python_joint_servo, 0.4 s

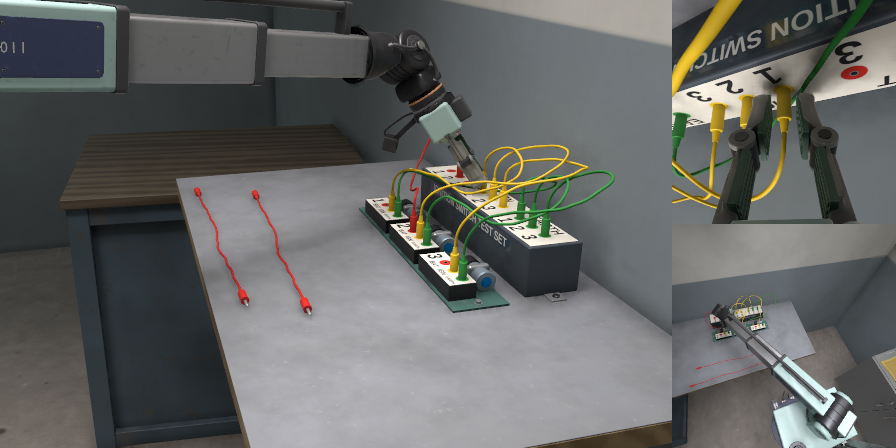R joints -26 83 177 176 -30 -64 60, 889 300 105, 51 -25 -82, 42 91 -1, 19. Torso joints 704. Base. Camera 343 -805 478, 25 90 -35, 96 -27 0
arm.servo_j([-0.458, 1.446, 0.177, 0.176, -0.524, -1.108, 1.049])
arm.gripper.move(0.019)
torso.move(0.704)
base.move(0.000, 0.000, 0.000)

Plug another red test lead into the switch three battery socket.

arm.servo_j([-0.458, 1.515, 0.174, 0.173, -0.508, -1.169, 1.011])
